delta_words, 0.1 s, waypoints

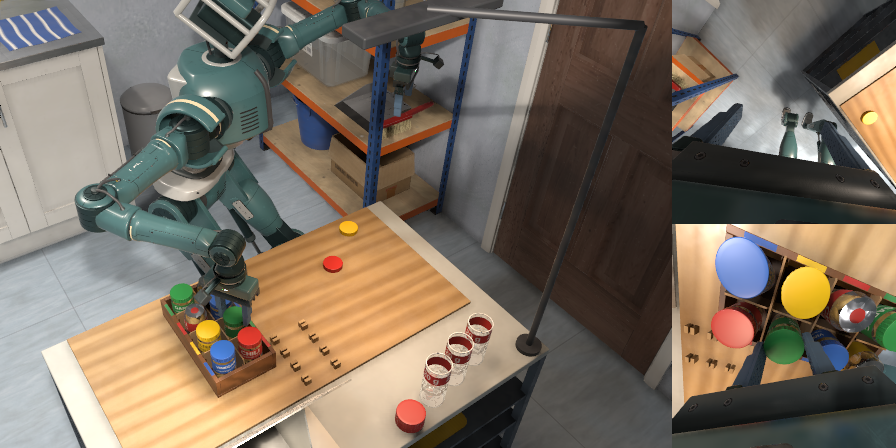R -186 1179 1002, 0 100 0, -93 1 38, 51. L 231 1040 1700, 0 100 0, -33 0 -94, 110. Base. Camera 1292, 2 67 75, 100 -4 0

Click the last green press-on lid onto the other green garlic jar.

R up 10 tipaway 0 close 11 L up 1 away 1 tipaway 0 B500500500
